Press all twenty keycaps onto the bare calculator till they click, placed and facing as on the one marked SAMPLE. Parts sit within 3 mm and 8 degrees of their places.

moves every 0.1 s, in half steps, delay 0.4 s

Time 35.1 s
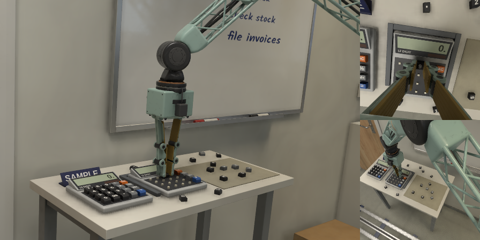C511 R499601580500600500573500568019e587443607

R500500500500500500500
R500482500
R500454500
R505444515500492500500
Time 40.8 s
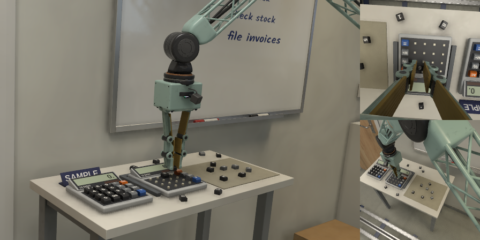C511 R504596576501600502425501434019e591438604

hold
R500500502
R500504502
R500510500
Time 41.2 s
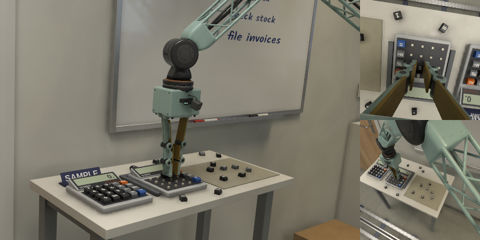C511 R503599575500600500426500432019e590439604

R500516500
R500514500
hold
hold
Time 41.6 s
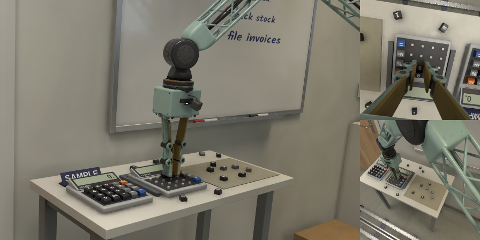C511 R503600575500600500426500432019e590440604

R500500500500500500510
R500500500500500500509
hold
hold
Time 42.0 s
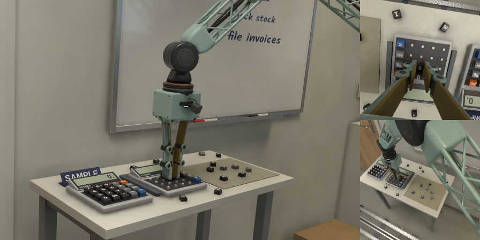C511 R503601575500600500426500432019e589441603

R500496500
R500476500
R501454504500502500500
R516454525500510500500
R532472552500518500500
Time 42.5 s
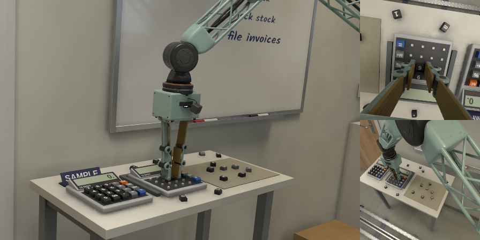C511 R503601575500600500426500432028e589440604

R547488579500528500500
R557494593500534498500
R562502600500536498500
R560506600500536498500
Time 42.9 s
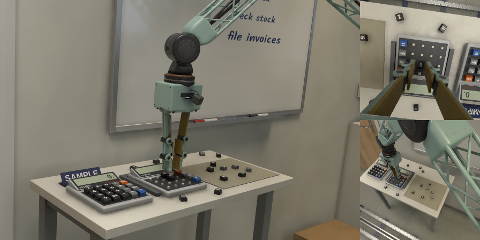C511 R505594579499600500423500436028e593432607

R562508600500536498500
R560510598503536496500
R562516600503536496500
R560518598503536496500
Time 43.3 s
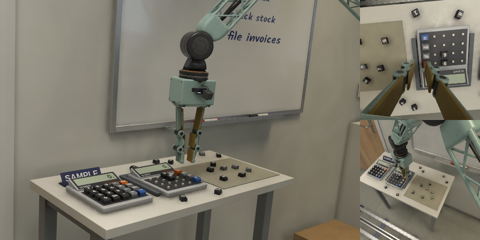C511 R517593598499600499410498456028e598421619

R555522593503532496500
R549522580503528496500
R536524559503522496500
R524522539503514496500
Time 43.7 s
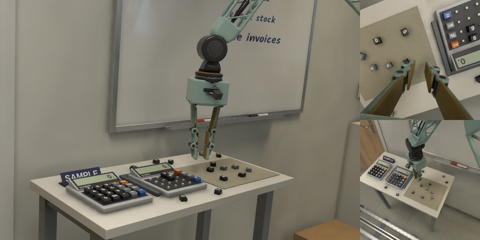C511 R530596618498600499402498481028e600415631

R511514518503506496500
R503504505502502498500
R500498500
hold
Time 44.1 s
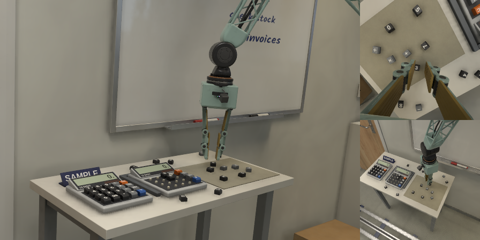C511 R539600633499600499400499500028e600414639

R500504500
R498514498
R498524498
R498520498
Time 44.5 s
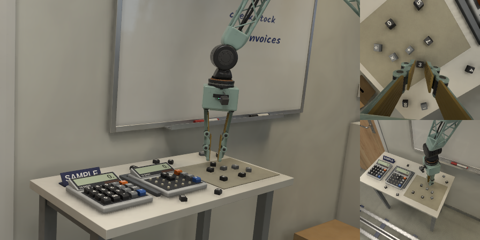C511 R540601635500600500400500501028e600415639

hold
hold
R502500500500500500472
hold
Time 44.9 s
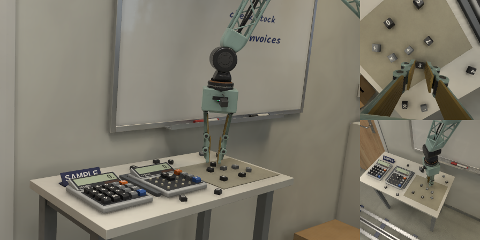C511 R540605634500600500400500501028e598417639

hold
hold
hold
hold
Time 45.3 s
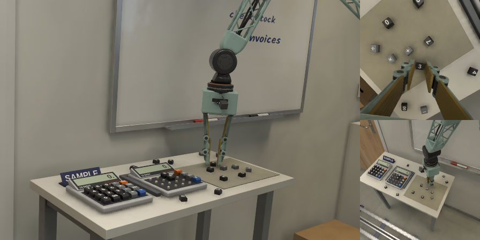C511 R540605634500600500400500501020e598417639

R498496500
R500476500
R497454495500504500500
R487450471500530500500
R473464445500558498500
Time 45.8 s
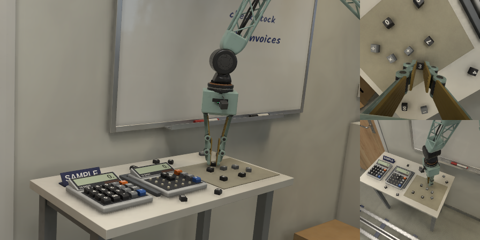C511 R540605634500600500400500501019e598417639

R466482429500572498500
R464488429500576500500
R464490429500576502500
R464492427498576502500
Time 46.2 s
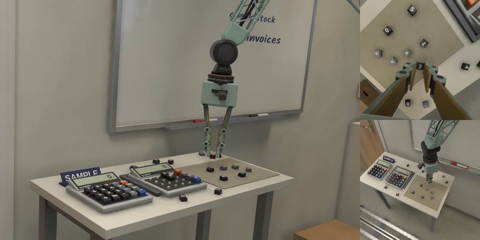C511 R537596629500600500402500522019e602413636

R464494429498576502500
R464496429498576502500
R466498429498576502500
R466500429498576502500
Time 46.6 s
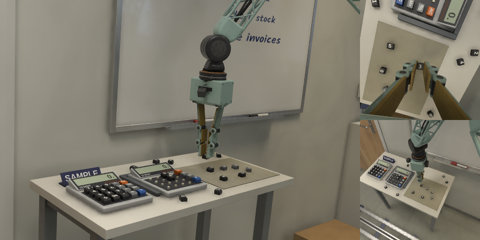C511 R530594614501600501428500570019e600416626

R464500429500576502500
R464502429500576502500
R464504427499576504500
R466504429497574504500
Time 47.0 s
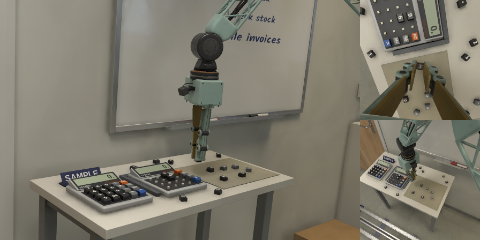C511 R522593599501600501476500597019e598421617

R466506429497576504500
R464510429498576502500
R470512438498566502500
R477516455497548504500
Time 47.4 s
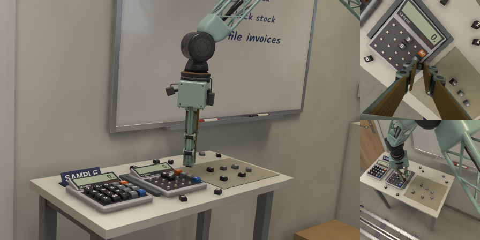C511 R515593584501600501530499595019e596428609

R488518474497528504500
R494520489
R498516498
R500506502
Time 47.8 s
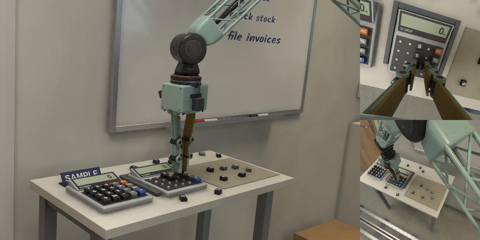C511 R509596572501600501570498571019e593435601

hold
hold
R500500500500502500500
R500502500
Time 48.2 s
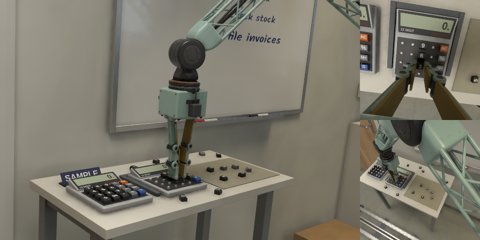C511 R508599570500600500573500568019e592437601

R500504500
R500510500
R500516500
R500514500
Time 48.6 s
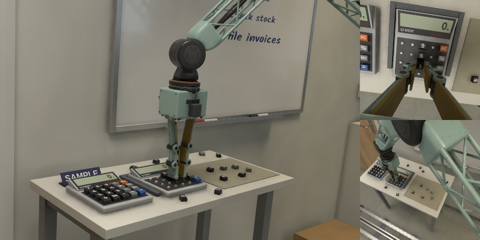C511 R508599570500600500574500567019e592437601

hold
hold
R500502500500500500510
R500502500500500500509
